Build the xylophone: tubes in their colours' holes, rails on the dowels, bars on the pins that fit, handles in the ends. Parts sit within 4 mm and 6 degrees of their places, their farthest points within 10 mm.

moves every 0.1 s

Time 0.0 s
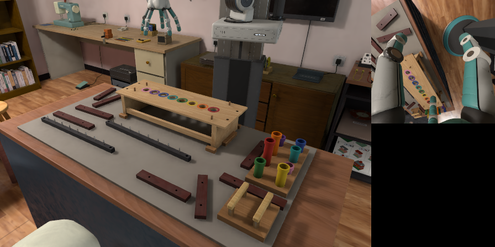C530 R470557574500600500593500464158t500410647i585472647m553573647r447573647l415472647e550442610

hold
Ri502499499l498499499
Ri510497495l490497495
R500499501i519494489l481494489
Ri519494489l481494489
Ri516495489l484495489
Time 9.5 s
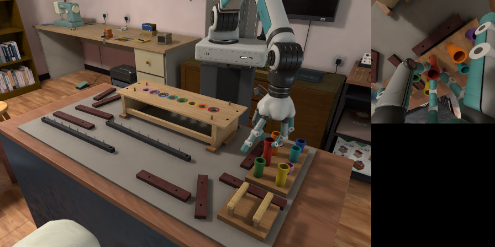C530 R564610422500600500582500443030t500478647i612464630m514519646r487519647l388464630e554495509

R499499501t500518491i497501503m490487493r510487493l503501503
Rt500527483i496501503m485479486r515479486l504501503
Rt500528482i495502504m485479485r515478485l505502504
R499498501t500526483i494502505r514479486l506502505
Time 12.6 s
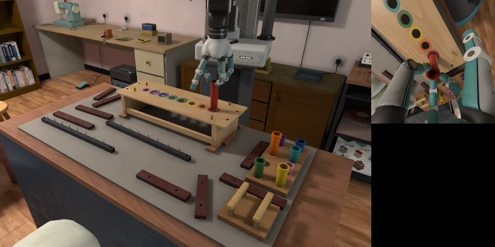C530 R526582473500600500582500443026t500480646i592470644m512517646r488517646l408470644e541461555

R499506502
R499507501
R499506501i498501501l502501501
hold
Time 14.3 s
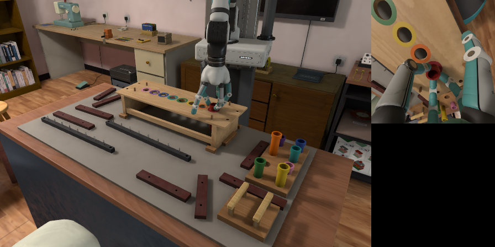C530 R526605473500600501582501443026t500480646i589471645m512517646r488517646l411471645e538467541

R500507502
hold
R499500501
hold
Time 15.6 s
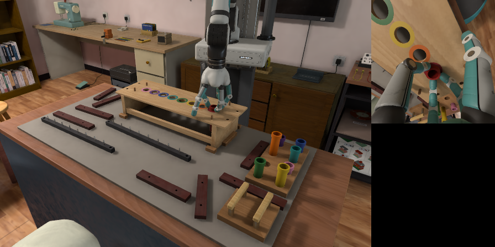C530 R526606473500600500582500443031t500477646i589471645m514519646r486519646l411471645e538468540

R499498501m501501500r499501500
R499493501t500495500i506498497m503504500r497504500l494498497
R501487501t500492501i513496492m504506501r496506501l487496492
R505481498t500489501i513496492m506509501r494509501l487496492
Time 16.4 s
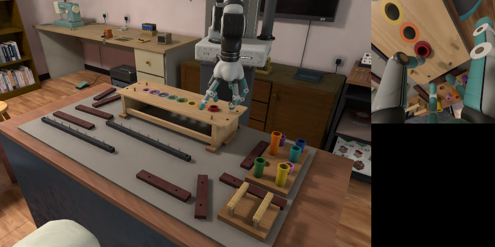C530 R538598463499600500582501443063t500460646i609465632m523532647r477532647l391465632e542467541

R540501469
R540502469
R540503469
R540503468i501500499l499500499
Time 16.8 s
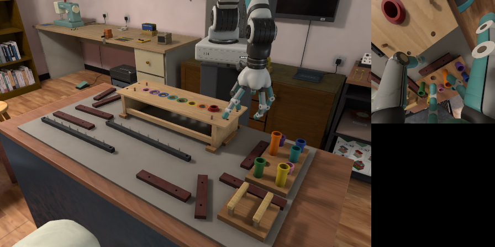C530 R556599449499600501582501443064t500460647i612463630m524532647r476532647l388463630e549473530

R539503469
R537503471499500499500
R532503475
R522501483
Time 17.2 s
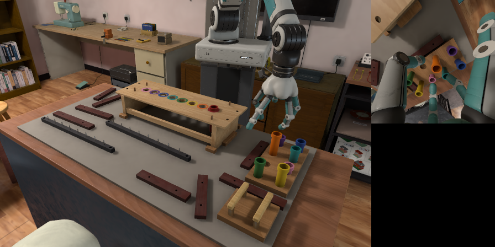C530 R571601437500600501582501443064t500460647i613463629m524532647r476532647l387463629e556481521

R512500491
R504499497
R501499500
hold
hold
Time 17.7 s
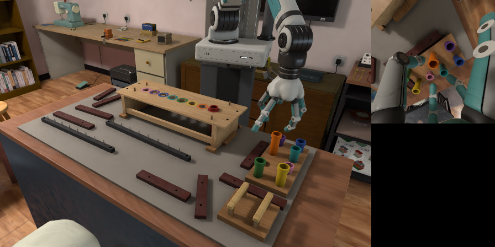C530 R574601435500600500582500443064t500460647i613463629m524532647r476532647l387463629e557483519

hold
R499504502t500502500m499498500r502498500
R500510502t500506500m496495500r504495500
R500518501t500509500m494492500r505493500
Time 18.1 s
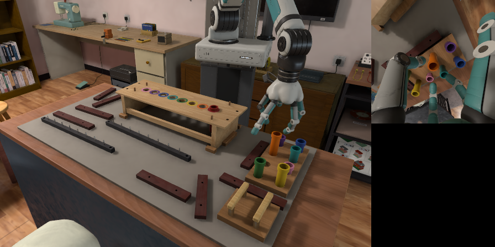C530 R574605435500600500582500443058t500463647i613463629m522530647r478530647l387463629e557484519

R500522500t500511500m493491500r506491500
R500519501t500511500m493490500r507490500
R500511501t500511500m493490500r507490500
R499505502t500503499m498497499r502497499
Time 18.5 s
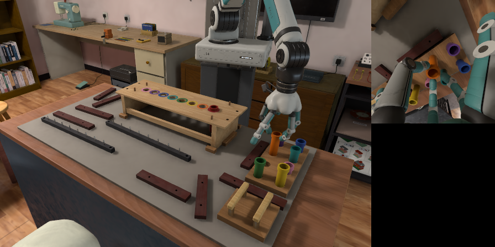C530 R574612435500600500582500443032t500476647i613463629m514519647r486520647l387463629e558488515

R499502502t500513494i497501503m493490495r507491495l503501503
Rt500501500i501500500m499499500r502498500l499500500
Rt500502499i500500501m498497499r502498499l500500501
Rt500512494i496501503m492490494r507490494l504501503
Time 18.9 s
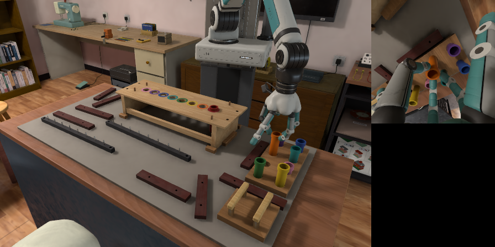C530 R574613435500600500582500443029t500477646i612464630m513518646r487518646l388464630e558488515

Rt500523485i494502505m487482487r513482487l506502505
R500498501t500526483i494502505m485480485r514480486l506502505
R500492501i494502505l506502505
R499484501i494502505l506502505
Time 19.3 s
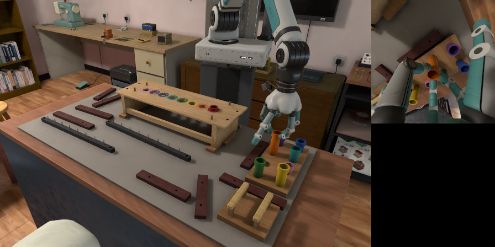C530 R574611435500600500582500443025t500479645i605466636m512517645r488517645l395466636e558488515

R497474503i494502504l506502504
R494466506i494502504l506502504
R484463514i494502504l506502504
R472465522i493502504l507502504
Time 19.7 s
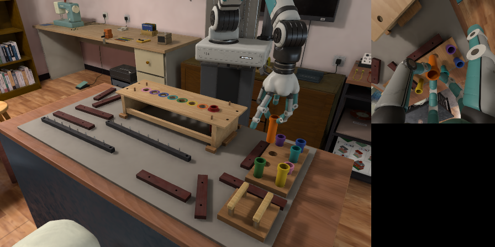C530 R569597439500600500582500443025t500479645i598468640m512517645r488517645l402468640e556480522

R465468527i493502504l507502504
R463471530
R462474531i495502502l505502503
R461477532
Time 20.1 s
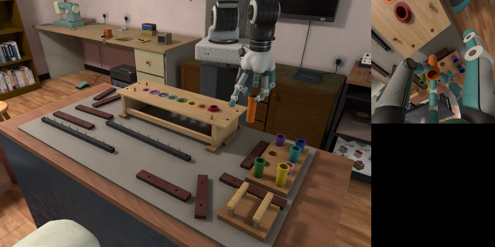C530 R553585451500600499582499443025t500479645i591470644m512517645r488517645l408470644e548469537

R460481533
R459484533
R458488533
R457493534
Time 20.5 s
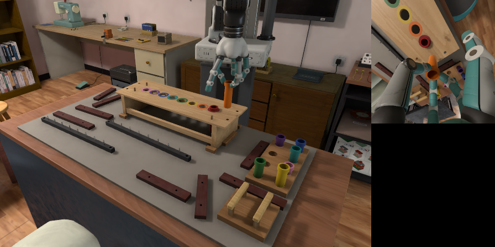C530 R535579465501600499582499443025t500479645i590471644m512517645r488517645l410471645e543463550

R457496534
R459498533
R466505528
R475512521i499500501m487480486r512480486
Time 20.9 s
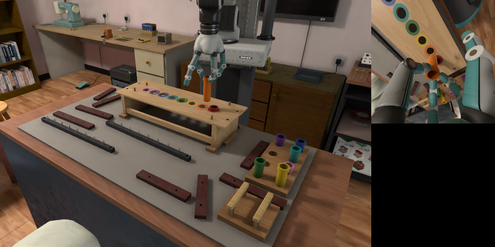C530 R518580478501600500582499443025t500479645i590471644m512517645r488517645l410471645e540460559

R486514511
R495512504
R499507502
hold
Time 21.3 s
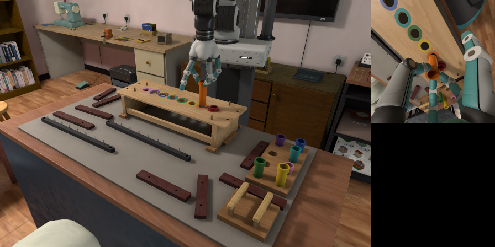C530 R516585480500600500582500443025t500479645i589471645m512516645r488517645l410471645e539460558

hold
R500499501
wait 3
R500500501
hold
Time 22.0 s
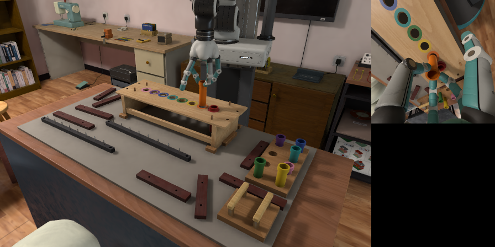C530 R516585480500600500582500443025t500479645i589471645m512516645r488517645l410471645e539461558

hold
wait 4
R500501501
R500503502
R500505502
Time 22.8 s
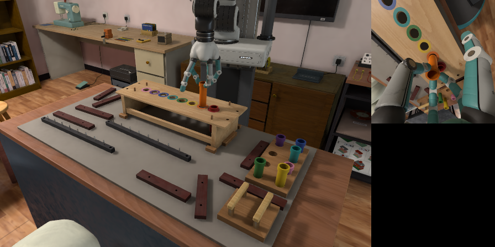C530 R516586480500600500582500443025t500479645i589471645m512516645r488517645l410471645e538461557

R499505502
R499504502
R499503501
R500501501
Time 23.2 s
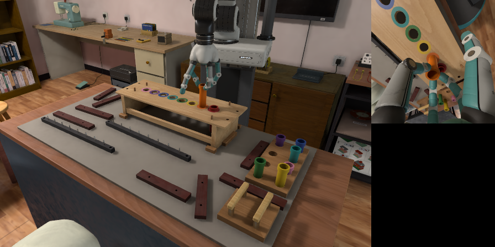C530 R516588480500600500582500443025t500479645i589471645m512516645r488517645l410471645e538461556

hold
hold
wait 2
R499505501
R499512501
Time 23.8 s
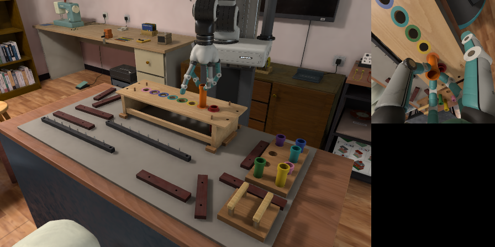C530 R516589480500600500582500443025t500479645i589471645m512516645r488517645l410471645e538461555

R499521502
R500527501
R500529501
R500527502
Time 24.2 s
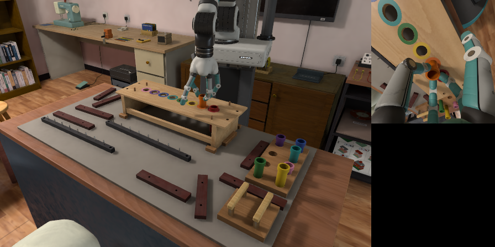C530 R516600480500600500582500443025t500479645i589471645m512516645r488517645l410471645e536464548

R499520502
R499511502
R500504502
R500500501
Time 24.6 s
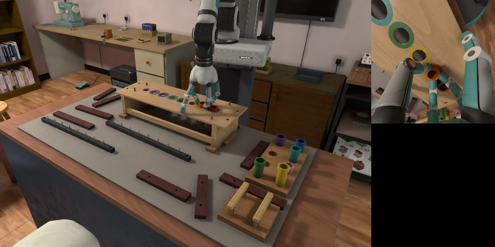C530 R516607480500600500582500443025t500479645i589471645m512516645r488517645l410471645e534466543

Rt500524485r511479487
hold
hold
Rt500513493m493489494r507489494
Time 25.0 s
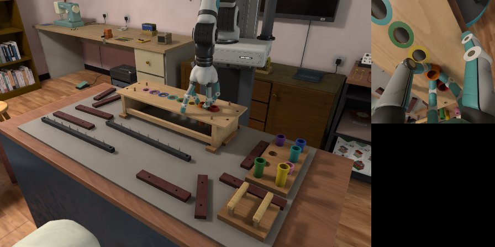C530 R516607480500600500582500443025t500479645i589471645m512516645r487516645l410471645e534466543

R499498501t500501500m501500500r501500500
Rt500499500r501501500
Rm501501500
Rt500500499r500501499
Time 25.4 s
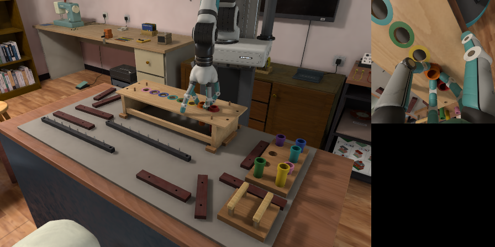C530 R516606480500600500582500443029t500477646i589471645m513518646r487518646l410471645e534466543

Rt500500499m500501499r499501499
Rt500496499i502499499m503504499r497504499l499500499
R500497501t500498500i504499498m502503500r498502500l496499498
R500492501t500494501i509497495m504505501r497504501l491497495
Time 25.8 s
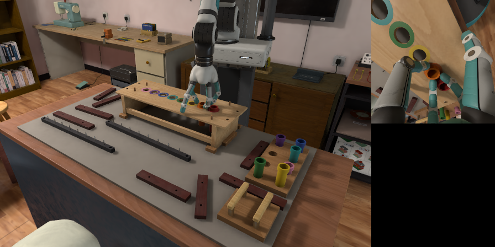C530 R516606480500600500582500443035t500474645i590471645m515520645r485521645l409471645e535466544

R501486500t500492501i513496492m505507501r495507501l487496492
R503479496t500488501i513496492m507509501r493509501l485495490
R508478487t500489501i513496491m507509501r493510501l488496491
R517485473i510497492l490496492
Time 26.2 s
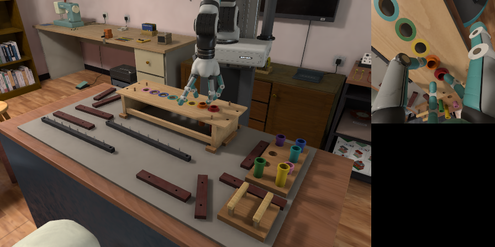C530 R518598477500600500582500443056t500463646i604466636m521529646r479529646l394466635e536464547

R524494462i508497493l494498494
R527500457m501502500
R527502456i503499497
R527503457
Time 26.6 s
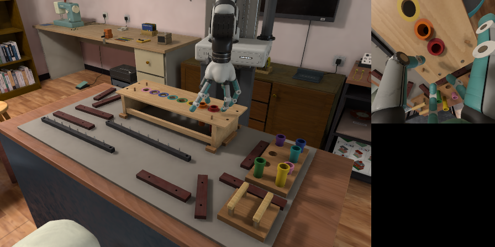C530 R530598458500600501582501443064t500460647i612464630m524532647r476532647l391465633e540470536

R527503457i501500499l498499498
R528503457l498499498
R528504456
R527505456
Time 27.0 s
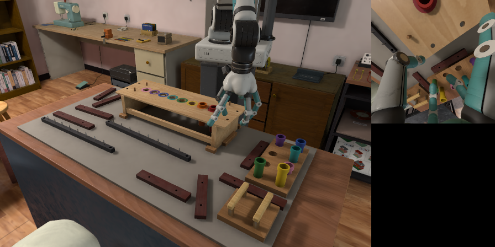C530 R542600439500600501582501443064t500460647i612464629m524532647r476532647l392465634e544479523

R527505457
R527504457
R527504457
R528505457
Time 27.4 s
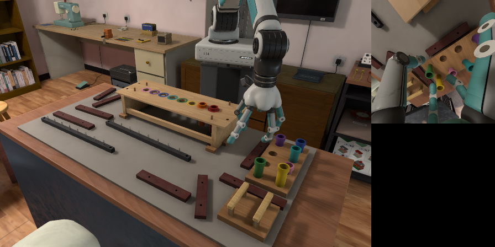C530 R555602419500600501582501443064t500460647i612464629m524532647r476532647l392465634e549493510

R526505458
R523504463
R520502468
R515501476
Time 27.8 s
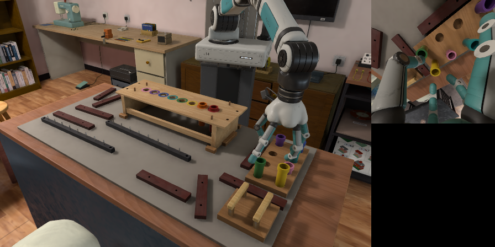C530 R566604402500600501582501443064t500460647i612464629m524532647r476532647l392465634e555513499

R509501485
R504499494
hold
hold
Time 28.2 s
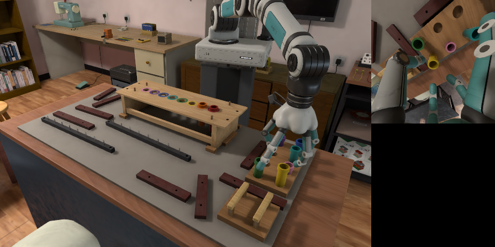C530 R568605398500600500582500443064t500460647i612464629m524532647r476532647l392465634e556520497

hold
R499499501
hold
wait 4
R499498502
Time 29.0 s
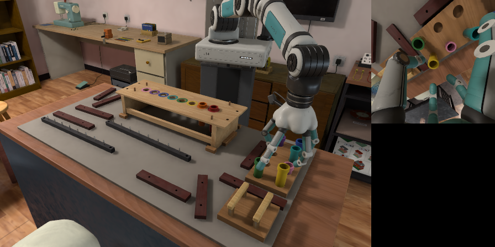C530 R568605398500600500582500443064t500460647i612464629m524532647r476532647l392465634e556520497

hold
hold
hold
R500503502t500504500m498497500r502497500l495498495
R500509502t500507500m496494500r504494500
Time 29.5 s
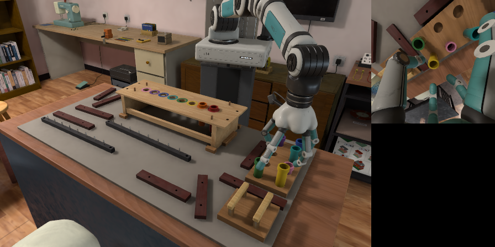C530 R568605398500600500582500443064t500460647i612464629m523532647r477532647l392465634e556520497

R500518502t500510500m494491500r506491500
R500523501t500511500m493490500r507490500
R500519501t500511500m492490500r508490500
R500511502t500511500m493491500r507491500l496499496
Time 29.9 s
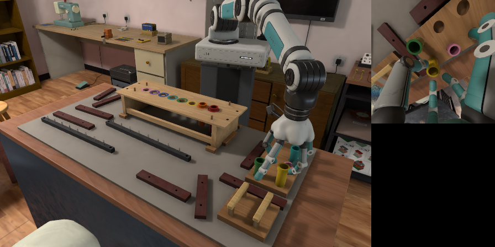C530 R568614398500600500582500443039t500473647i612464629m516522647r484522647l391464633e556524496

R499505502t500508497i499500501m495494497r505494497l497499497
Rt500501499i501500500m499498499r501498499l496499496
R499500501t500508496i499500501m495493496r505493496l497499497
Rt500518491i496501504m490486492r510486492l499500499
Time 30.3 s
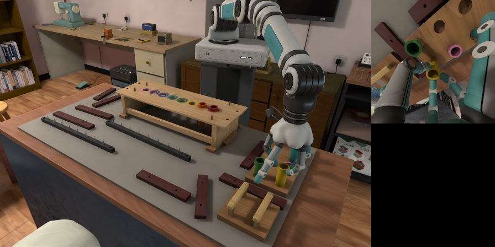C530 R568616398500600500582500443029t500477646i613463629m513518646r487518646l391464633e556525496

Rt500527483i494502505m485479486r515480486l502501502
Rt500528482i494502505m484479485r516479485l505502504
R500497502i494502505l505502504
R500492502i494502505l505502504
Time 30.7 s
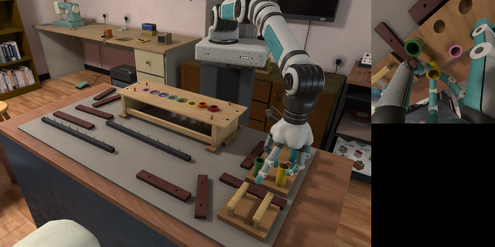C530 R568616398500600500582500443026t500480645i606465635m513517646r488517646l396466637e556525496

R499485502t500526483i494502505m484478484l505502504
R499474504i494502504
R498466508i494502504l502501501
R494462519
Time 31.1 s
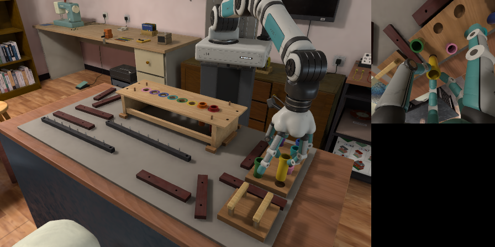C530 R568606399500600500582500443026t500480645i599468640m513517646r488516646l401468640e556518498

R490463531i494502503r516480485
R485467539
R481473544
R476479545i495502502l496498497
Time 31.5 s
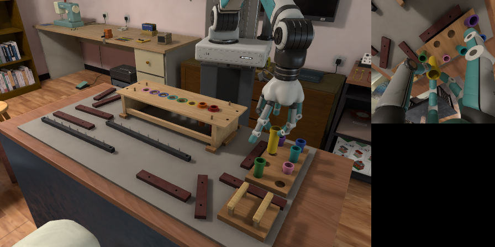C530 R562593415500600499582500443026t500480645i593470643m513517646r488517646l405469643e552493510

R472484544
R469488544
R468490543
R467491543
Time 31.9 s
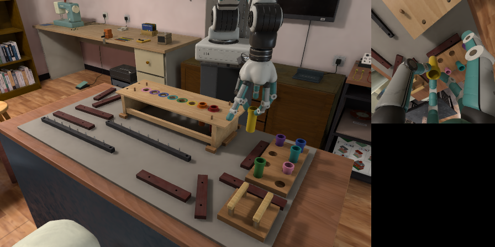C530 R549587433500600499582499443026t500480645i590471644m513517646r488517646l405469643e547478525

R467492543
R467493543
R466493543
R466493543
